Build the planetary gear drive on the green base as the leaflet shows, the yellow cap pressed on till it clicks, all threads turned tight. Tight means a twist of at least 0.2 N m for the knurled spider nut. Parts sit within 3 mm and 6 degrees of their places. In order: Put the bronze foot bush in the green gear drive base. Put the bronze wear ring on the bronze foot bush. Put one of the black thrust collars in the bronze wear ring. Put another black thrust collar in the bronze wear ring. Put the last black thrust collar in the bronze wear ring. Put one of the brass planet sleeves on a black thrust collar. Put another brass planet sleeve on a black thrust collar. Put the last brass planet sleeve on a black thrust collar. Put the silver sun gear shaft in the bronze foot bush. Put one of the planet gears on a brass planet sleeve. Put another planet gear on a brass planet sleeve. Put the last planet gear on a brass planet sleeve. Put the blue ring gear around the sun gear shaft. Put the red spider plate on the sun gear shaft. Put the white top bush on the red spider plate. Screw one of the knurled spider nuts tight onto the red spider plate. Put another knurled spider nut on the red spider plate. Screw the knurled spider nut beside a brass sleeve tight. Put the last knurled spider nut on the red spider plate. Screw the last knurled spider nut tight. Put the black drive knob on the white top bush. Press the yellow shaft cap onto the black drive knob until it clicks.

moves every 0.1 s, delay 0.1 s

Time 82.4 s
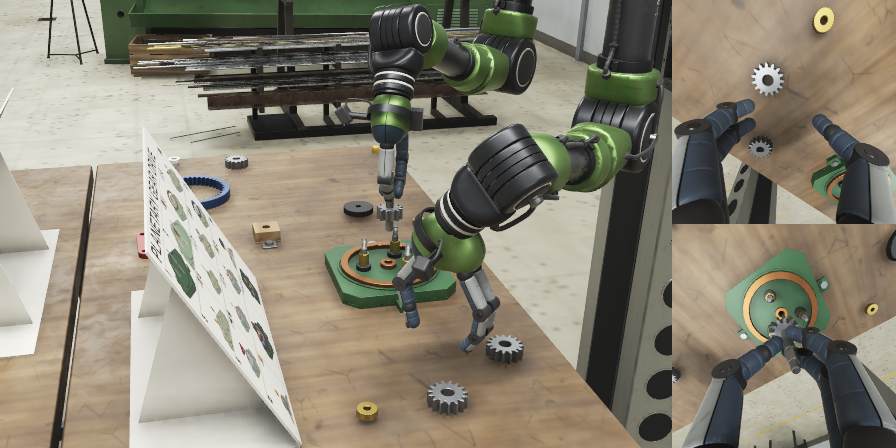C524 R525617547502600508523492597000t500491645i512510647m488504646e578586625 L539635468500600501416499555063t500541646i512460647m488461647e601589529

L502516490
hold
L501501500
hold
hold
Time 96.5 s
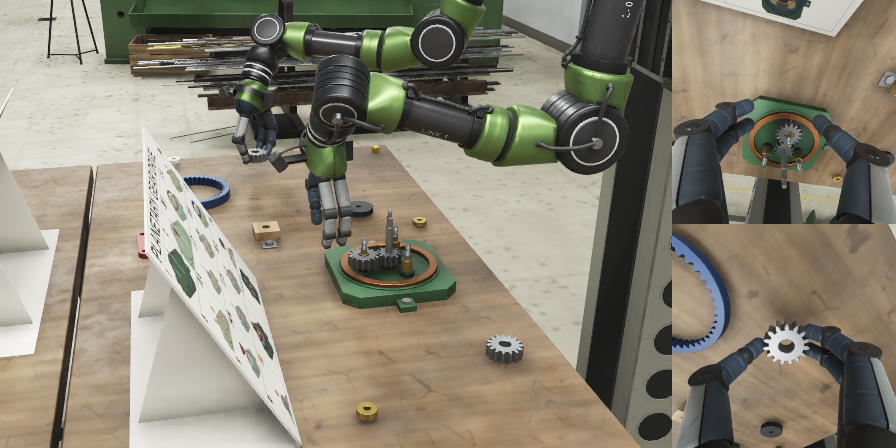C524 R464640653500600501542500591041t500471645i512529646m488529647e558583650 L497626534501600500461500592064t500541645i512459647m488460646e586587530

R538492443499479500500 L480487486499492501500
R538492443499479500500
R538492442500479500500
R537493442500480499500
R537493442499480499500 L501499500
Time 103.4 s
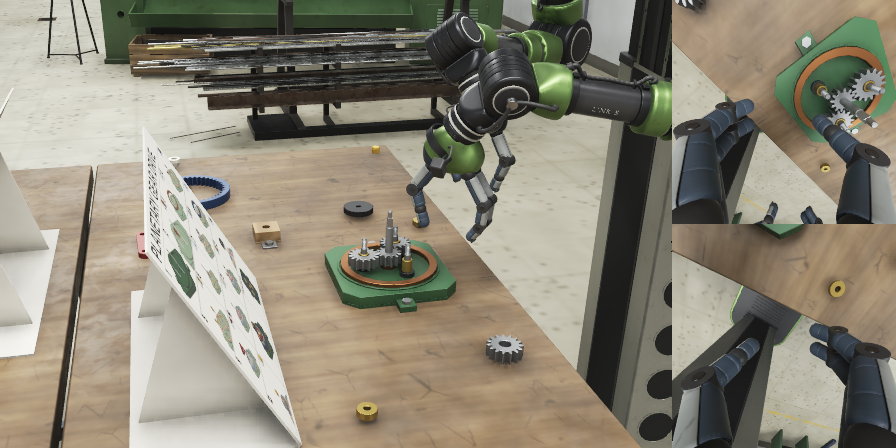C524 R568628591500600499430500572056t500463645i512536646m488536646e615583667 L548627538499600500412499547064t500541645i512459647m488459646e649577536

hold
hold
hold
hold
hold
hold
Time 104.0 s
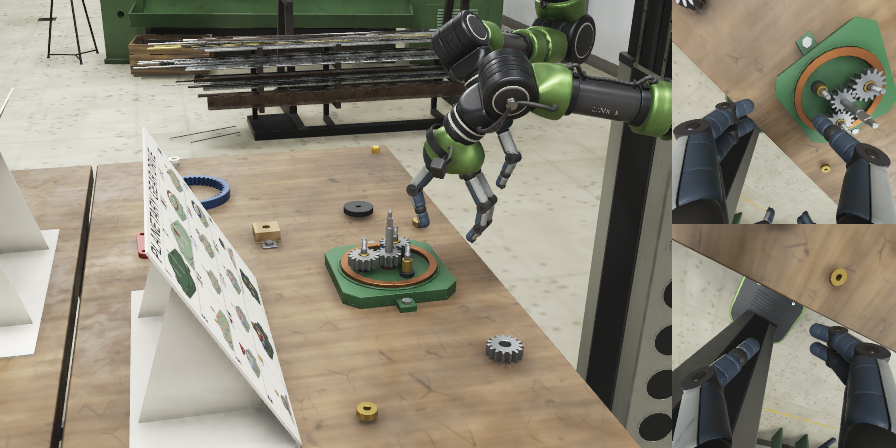C524 R569627592500600500430500572056t500463645i512536646m488536646e615583667 L548627538500600500412500548064t500541645i512459647m488459646e649577536

R500501500 L499501500
hold
hold
R500500500
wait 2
B500504502
B499515507
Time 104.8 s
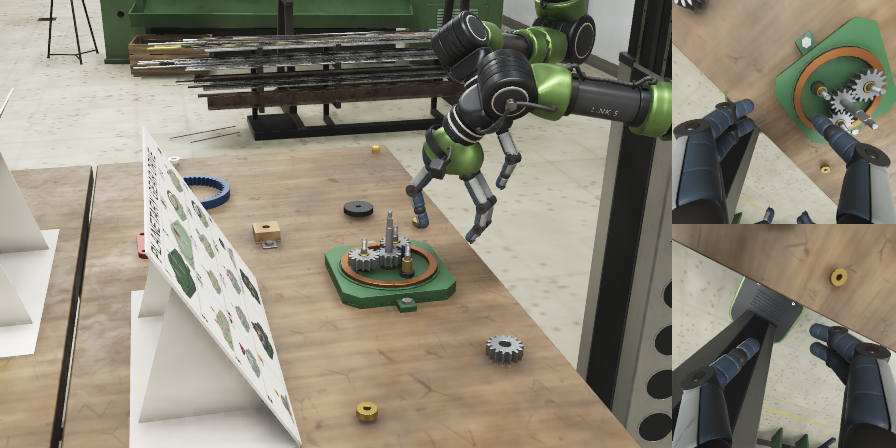C524 R569628592500600500430500572056t500463645i512536646m488536646e615583667 L547628538500600500412500548064t500541645i512459647m488459646e649577536

B498529514
B497543521
B496552526
B496555527
B496552526
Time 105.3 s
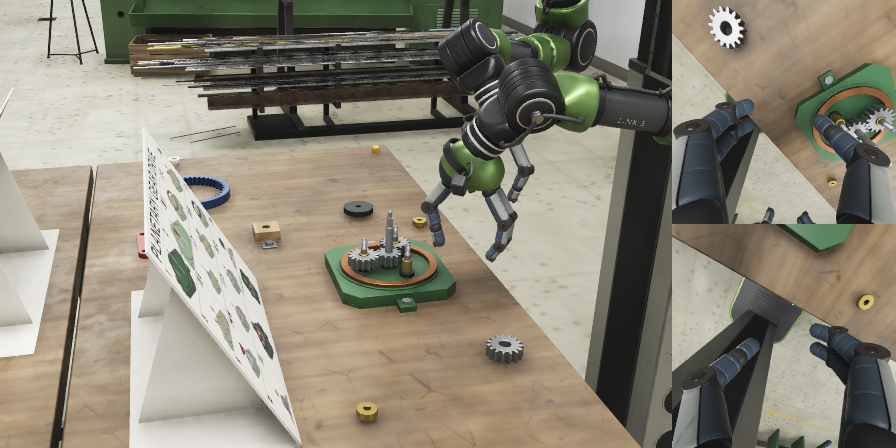C524 R572628569500600500426500567056t500463645i512536646m488536646e613583644 L555628514500600500409500541064t500541645i512459647m488459646e657577517

B497545522
B497533516
B499517509
hold
hold
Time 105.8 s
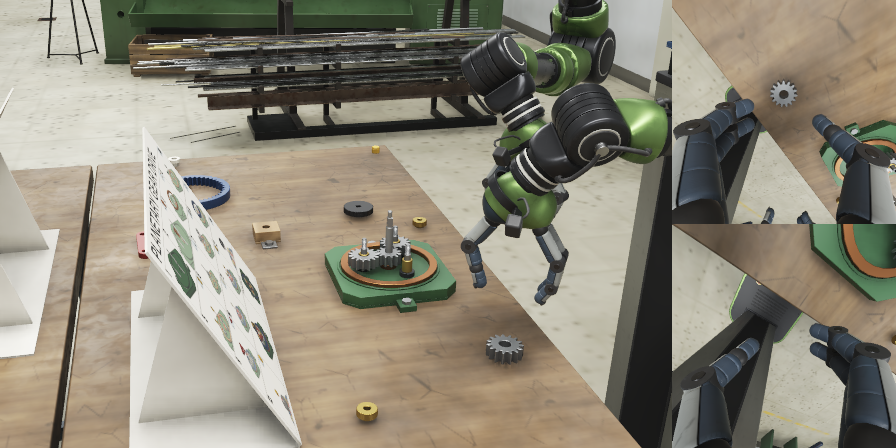C524 R577628548500600500422500562056t500463645i512536646m488536646e614583629 L563628492499600501407499536064t500541645i512459647m488459646e664577503

hold
hold
hold
hold
L501500499
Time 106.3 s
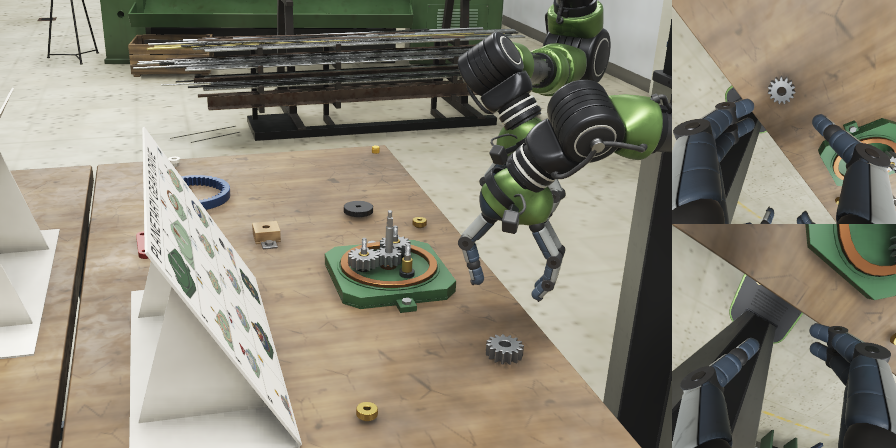C524 R577628549500600500422500562056t500463645i512536646m488536646e613583630 L562628493500600500407500536064t500541645i512459647m488459646e663577504

hold
hold
Rt500505500i500495500m500495500 L500507501
Rt500512500i500488500m500488500 L500516500
Rm500488500 L501528499
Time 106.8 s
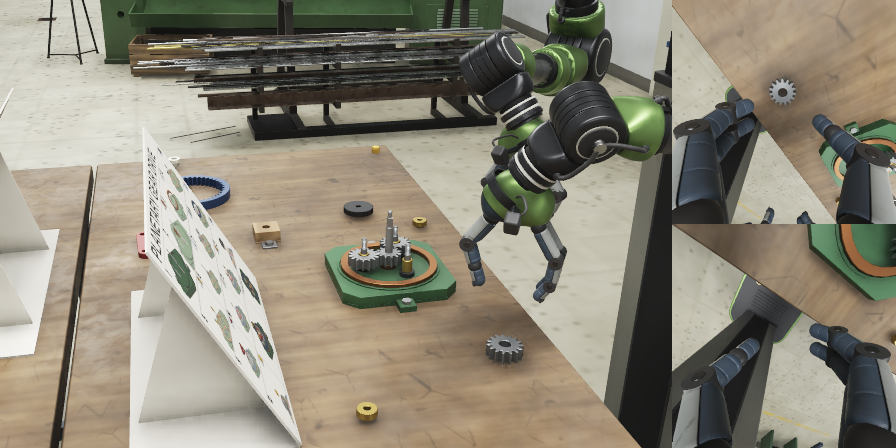C524 R577628549500600500422500562051t500466645i512534646m488534647e613583630 L562629493500600500407500536064t500541645i512459647m488459646e663577504

R500499499t500501500i500499500m500499500 L500536498
Rt500505499i500496499m500496499 L501539499
R500499500t500501500i500499500m500499500 L500538499
R500499501t500506499i500495499m500495499 L500532500
Rt500509498i500493499m500492499 L500525500
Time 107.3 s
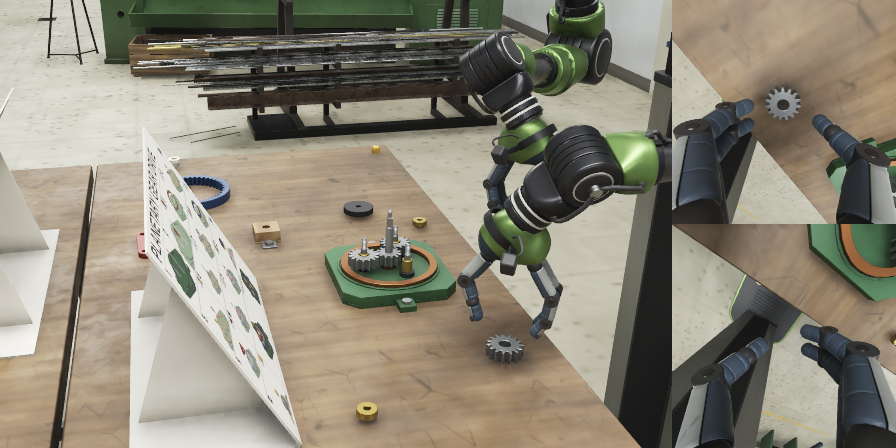C524 R577628549500600500422500562033t500475645i512525646m488525646e613583629 L563644493500600500407500536064t500541645i512459647m488459646e662578504

R500499500t500499500i500501500m500500501 L501518500
Rt500502500i500498500m500497500 L501514500500499500500
Rt500497502i500500501m500501501
R501499500t500502500i500498500m500498499
Rt500506498i500496499m500495498
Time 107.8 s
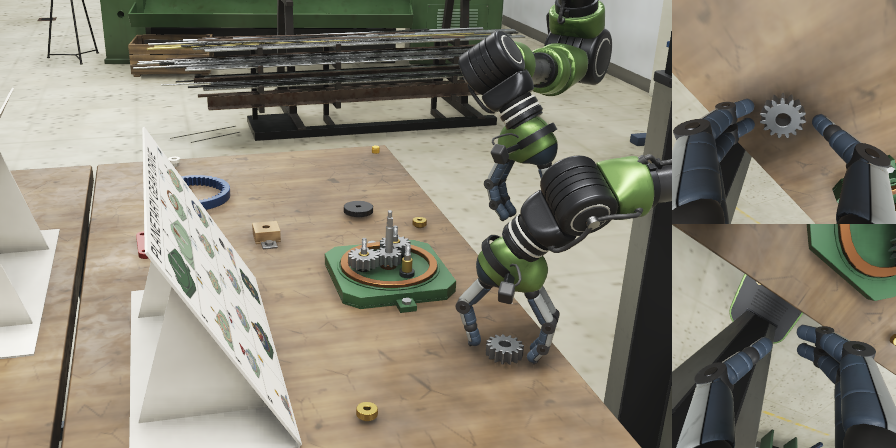C524 R577627549500600500422500562027t500478645i512522646m488522646e613583629 L563651493500600500406500535064t500541645i512459647m488459646e662578504

Rt500499500i500500501m500501500
Rt500497501m500502501
R500500500i500502501
Rt500498501 Lt500495500i500505500m500505500
hold
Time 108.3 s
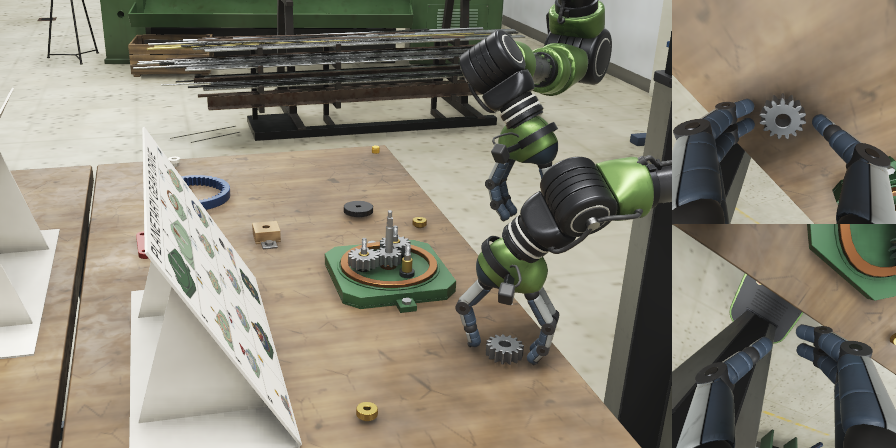C524 R577627549500600500422500562027t500478645i512522647m488521646e613583629 L563651493500600500406500535064t500541645i512460647m488460646e662578504

Lt500495500i500505500m500505500
Lt500495500i500505500m500505500
Lt500495500i500505500m500505500
Lt500495500i500505500m500505500
Lt500495500i500505500m500504500
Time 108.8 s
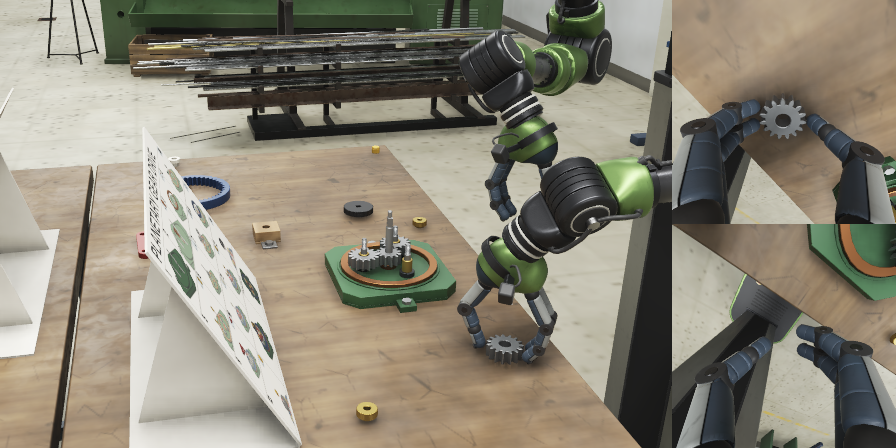C524 R577627549500600500422500562028t500477645i512522647m488522646e613583629 L563651493500600500406500535048t500533645i512467647m488467646e662578504

Lt500500501i500505500m500505500
Lt500501500i500501500
Lt500499500m500500501
Lt500493498i500504499m500502500
Lt500487497i500508498m500506499
Lt500485496i500511497m500510497
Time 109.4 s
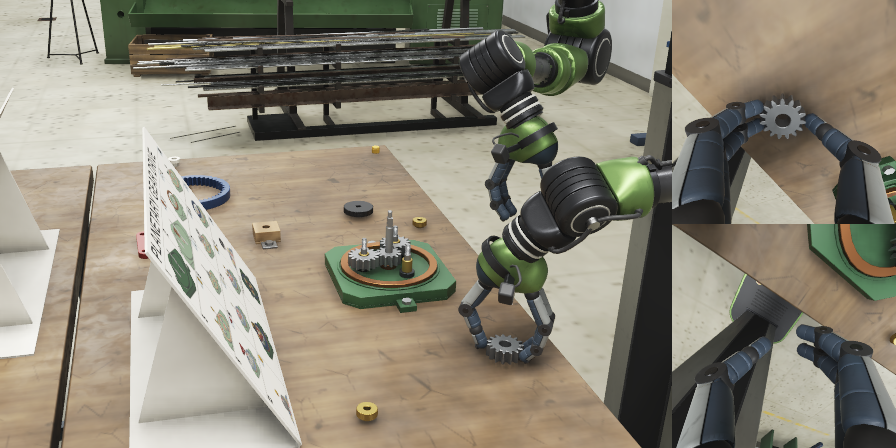C524 R577627549500600500422500562028t500477645i512522647m488522646e613583629 L563651493500600500406500535042t500530645i512470647m488471647e662578504

Lt500487497
L500495500500501500500i500511498m500511497
L500485501
L496476508500507500500
L489470520500517500500
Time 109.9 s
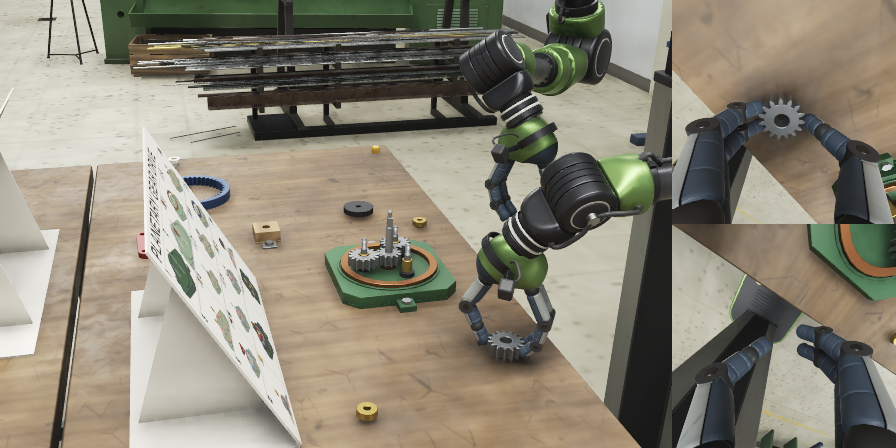C524 R577627549500600500422500562028t500477645i512522647m488522646e613583629 L562647493500600500407500537041t500529645i512471647m488471646e662578504

L482471532500527500500
L477475541500534500500
L475479545500538500500
L474480547500540500500
L474482546500540499500
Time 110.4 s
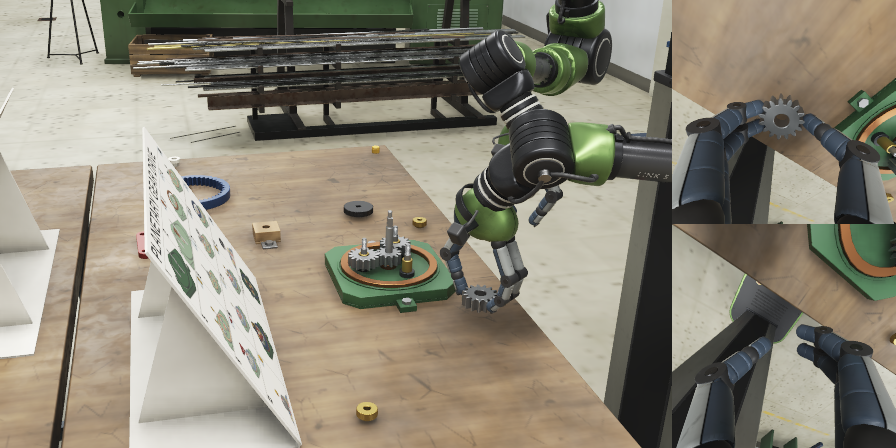C524 R577627549500600500422500562028t500477645i512522647m488522646e613583629 L553637509500600499435501576041t500529645i512471647m488471646e650583494

L474483547501540499500
L473485547501540499500
L474489547501540499500
L474492546501539500500
L475496545501538500500
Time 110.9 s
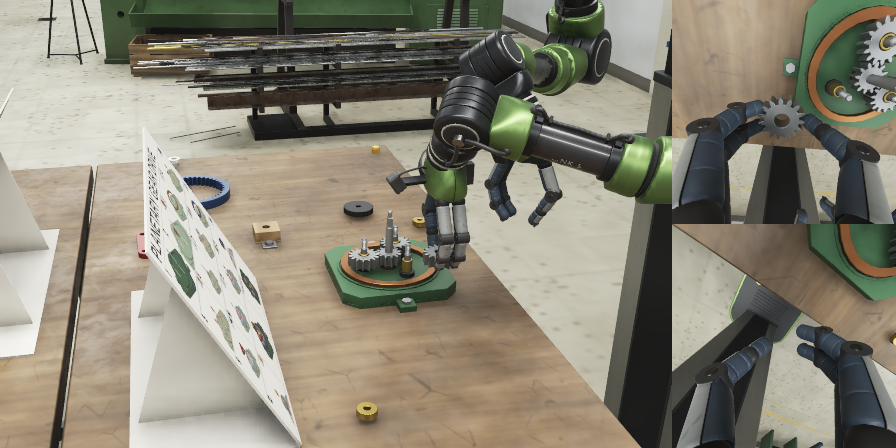C524 R577627549500600500422500562028t500477645i512522647m488522646e613583629 L541632529500600499488501599041t500529645i512471647m488471646e626589493

L478497540501534500500
L483498531501527499500
L489498520501518499500
L495499510
L499499504
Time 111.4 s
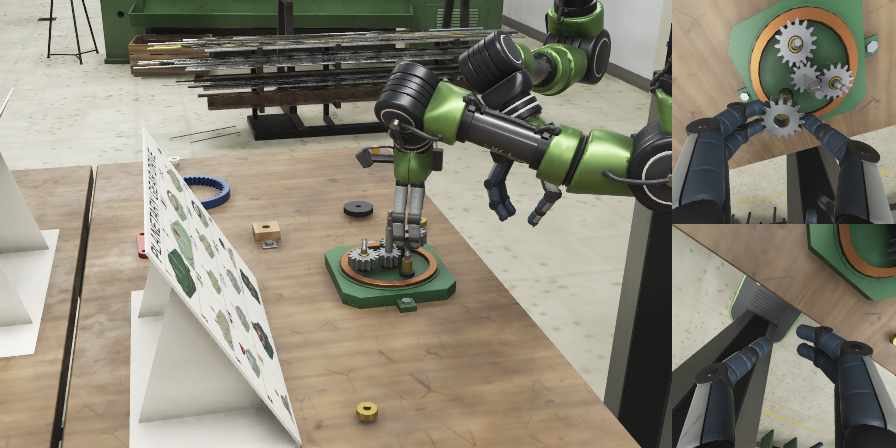C524 R576627549500600500422500562028t500477645i512522647m488522646e613583629 L533631541500600499525500597041t500529645i512471647m488471646e609589498

hold
hold
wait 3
L502499499
hold
hold
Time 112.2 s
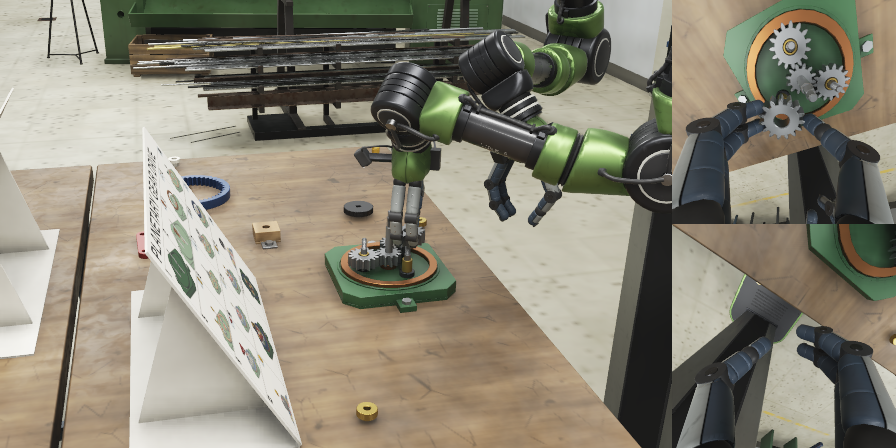C524 R576627549500600500422500562028t500477645i512522647m488522646e613583629 L533631541501600500526500597041t500529645i512471647m488471646e609589498

L501499499
hold
hold
L501508500500503501500
L501517501500504501500
L501522501500504500500
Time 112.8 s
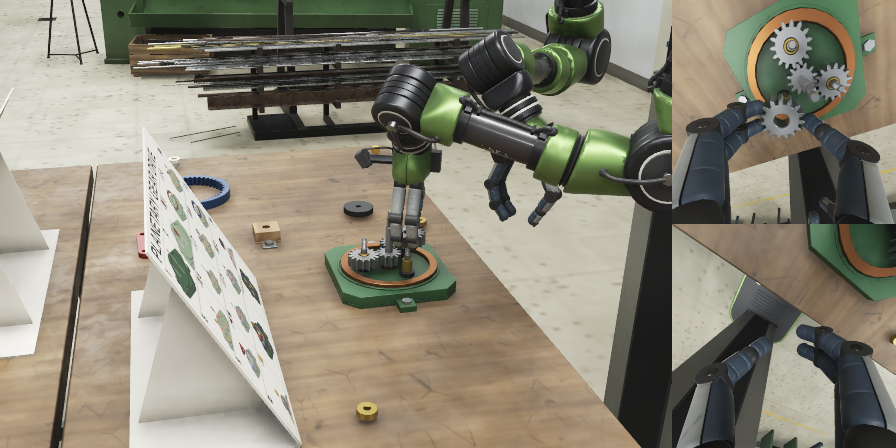C524 R576627549500600500422500562028t500477645i512522647m488522646e613583629 L533634541500600500528500596041t500529645i512471647m488471646e610589498

L501520501500502500500
L501515500
L501513500
L501513500
L502513500
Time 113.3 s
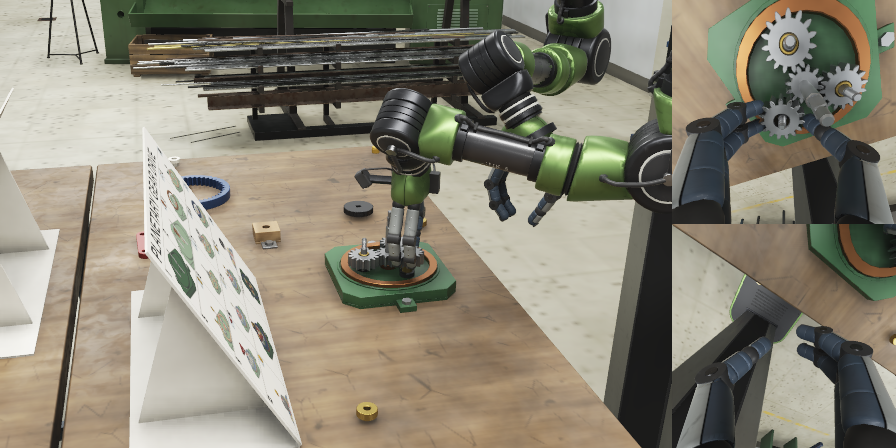C524 R576627549500600500422500562028t500477645i512522647m488522646e613583629 L533641541500600500530500595041t500529645i512471647m488472646e610589498

L502509500
hold
L501501499
hold
hold
hold
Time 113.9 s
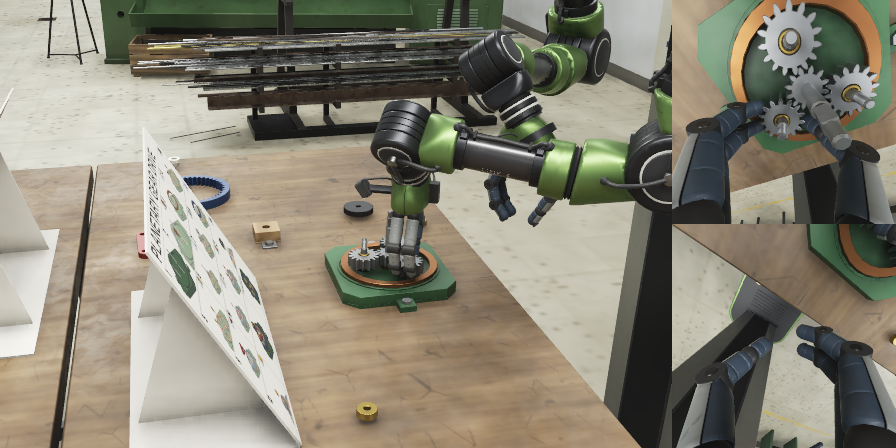C524 R576627549500600500422500562028t500477645i512522647m488522646e613583629 L533644541500600500530500595041t500529645i512471647m488472646e610589498

R495501510500505500500
R488502521500510500500
R477504537500518500500
R468505547500523500500
R458505548501524500500
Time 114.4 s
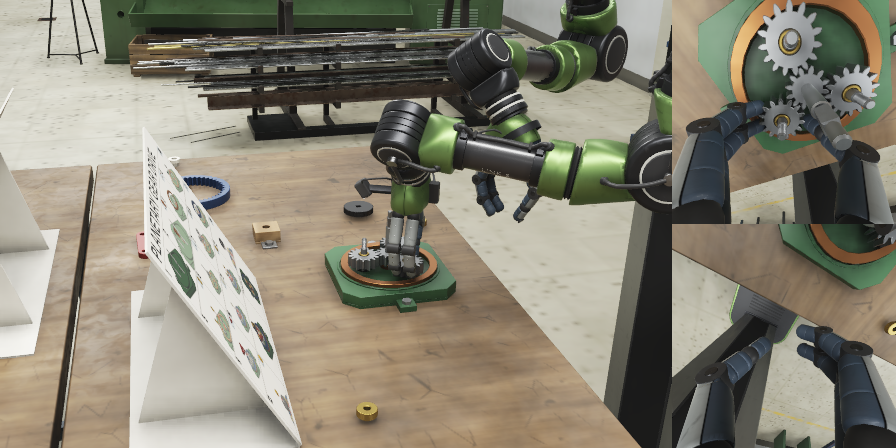C524 R569628560501600499434501575028t500477645i512522647m488522646e624580627 L533644541500600500530500595041t500529645i512471647m488472646e610589498

R449505543501522501500
R441507535501518501500
R436510529501514501500
R433513523501510501500 L501499500
R431515517501508501500 Lt500488497i500512497m500508498
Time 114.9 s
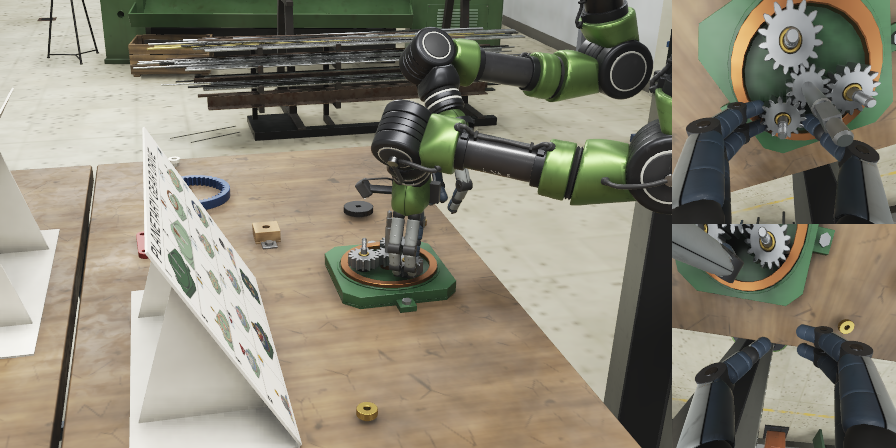C524 R544632574501600499455501589028t500477645i512522647m488522646e620585608 L533644541500600500530500595039t500528645i512471647m488473646e610589498

R430515509
R430513501501503500500
R430510493500500500500
R430508487500498500500
R431506483499495501500
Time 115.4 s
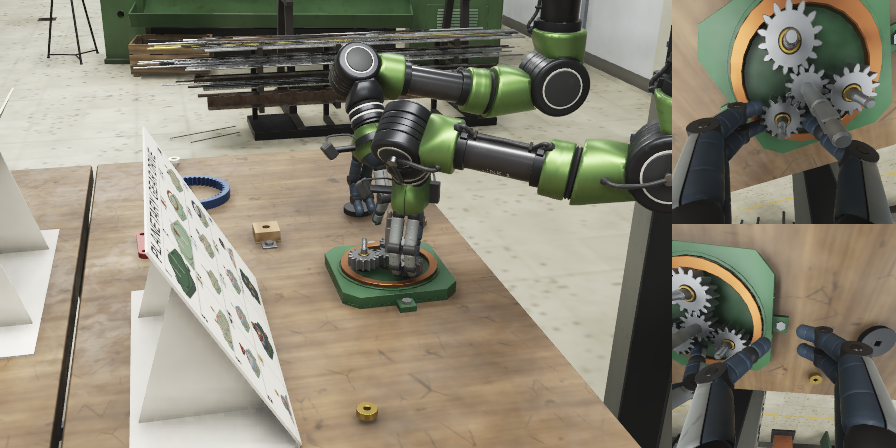C524 R513638573501600499459501591028t500477645i512522647m488522646e591589602 L533644541500600500530500595039t500528645i512471646m488473646e610589498

R431504480499493501500
R432502479498491500500
R432501478498491500500
R433501479498491500500
R436501480498492500500
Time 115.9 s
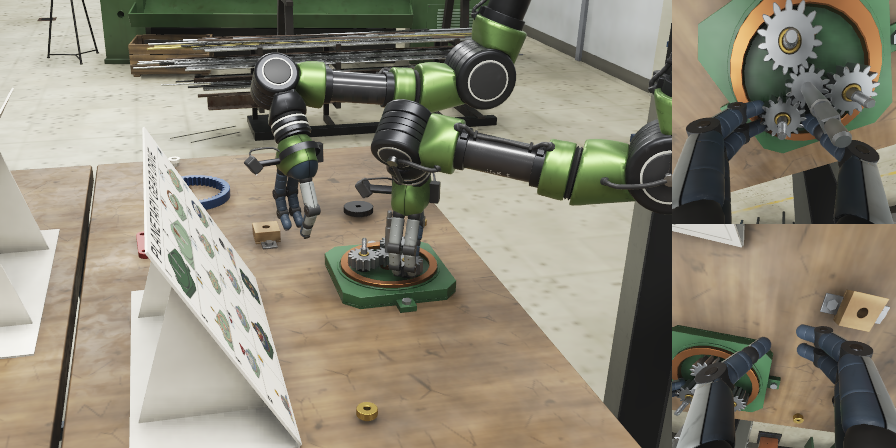C524 R483640563502600497448504585028t500477645i512522647m488522646e558582596 L533644541500600500530500595039t500528645i512471646m488473646e610589498

R447500483498493500500
R461500487499494500500
R478499493
hold
R499499499
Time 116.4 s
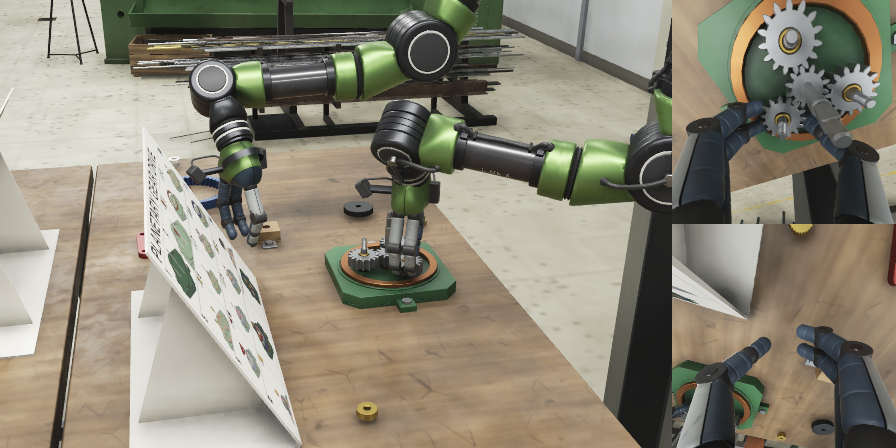C524 R467641558503600496442505581028t500477645i512522647m488522646e539571591 L533644541500600500530500595039t500528645i512471646m488473646e610589497

hold
hold
R501499500
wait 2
R502498500
hold
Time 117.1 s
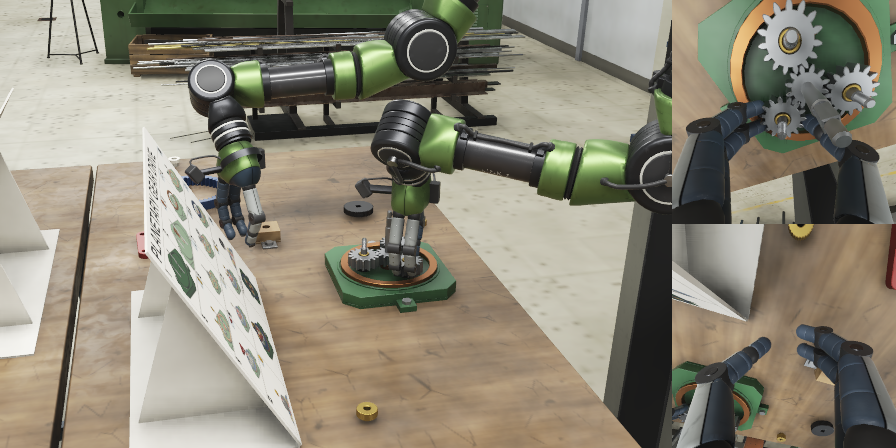C524 R467640558503600496442505581028t500477645i512522647m488522646e539571591 L533644541500600500530500595039t500528645i512471646m488473646e610589497

hold
hold
hold
Lt500494499i500506499m500504500
Lt500499500i500501500m500501500
L501500500t500501500i500499500m500499500
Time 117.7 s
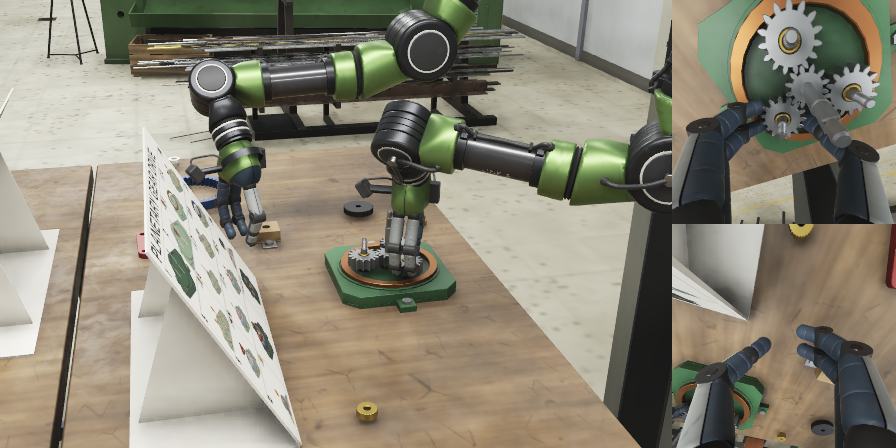C524 R467640558503600496442505581028t500477645i512522647m488522646e539571591 L533644541500600500530500595040t500529645i512471647m488473646e610589497

Lt500503500i500497500m500497500
Lt500504500i500496500m500496500
Lt500506500i500494500m500493500
Lt500505500i500495500m500493500
Li500497500m500495500
Lt500502500i500499500m500498500
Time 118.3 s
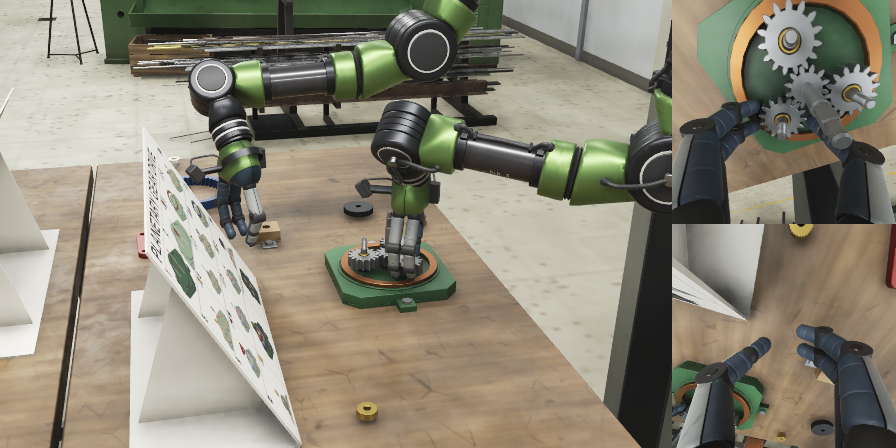C524 R467640558503600496442505581028t500477645i512522647m488522646e539571591 L533644541500600500530500595054t500536645i512464647m488465646e610589497

hold
L501494500
L500485500
L493476504501499500500
L482471510501498500500
L469477515502496499500
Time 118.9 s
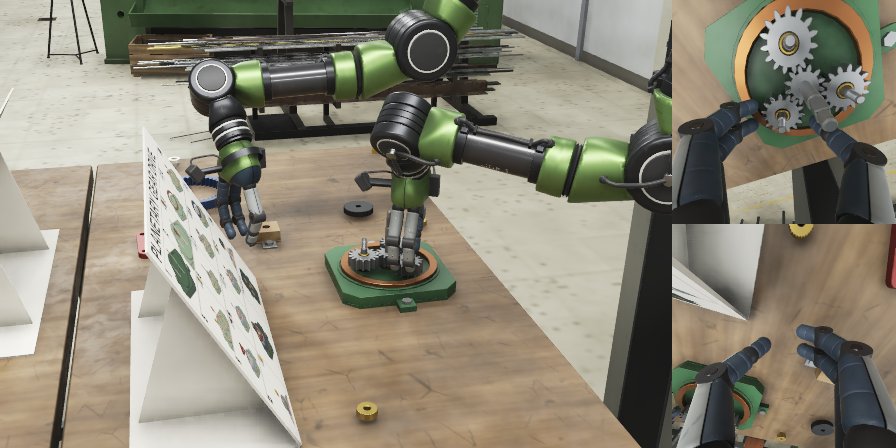C524 R467640558503600496442505581028t500477645i512522647m488522646e539571591 L532639542500600500529500596056t500537645i512464647m488464646e608588498

L456490519503495499500
L449502512503493499500
L448509496503492500500
L455510476502492500500
L465510460502493501500
